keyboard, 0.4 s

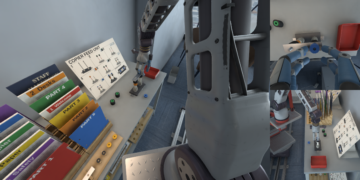R 56 419 565, 0 100 1, 54 -1 84, 35, tips 18 -25 146, 18 26 146, -18 25 146, -18 -24 146. Head -9 47. Camera 574, 0 73 68, 100 0 0

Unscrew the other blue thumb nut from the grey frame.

> a13 f2 s7 e48 j1 x1 thumb 0 1 0 index 0 -1 0
